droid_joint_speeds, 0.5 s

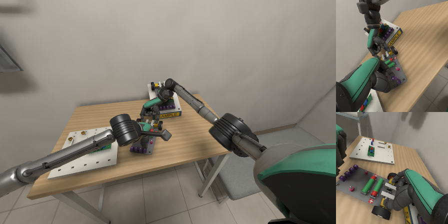R joints 60 25 -36 55 82 -83 -41, 582 -152 901, -29 18 -94, 52 85 0, 37, tips 16 11 124, 15 83 125, 6 43 75, -10 40 66, -21 39 59. L joints 69 21 -79 111 36 -79 57, 425 -89 930, 1 1 -100, -87 49 0, 1, tips 15 -35 124, 16 -58 126, 7 -45 62, -10 -43 56, -22 -42 51. Torso joints 280. Base. Head -24 34. Camera 117 -36 1346, 70 -34 -63, -41 -91 3

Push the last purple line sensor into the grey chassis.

[0.00, 0.00, 0.00, 0.00, 0.00, 0.00, 0.00, 0.65, -0.001, 0.000, 0.002, 0.000, -0.002, 0.002, 0.000, 0.000, 0.000, 0.000, 0.000, 0.000, 0.000, 0.000, 0.000, -0.07, -0.05, -0.06, -0.08, -0.08, 0.08, 0.00, 1.00, 0.000, 0.000, 0.000, 0.000, 0.000, 0.000, 0.000, 0.000, 0.000, 0.000, 0.000, 0.000, 0.000, 0.000, 0.000, 0.000, 0.000, 0.000, 0.000, 0.00, 0.00]
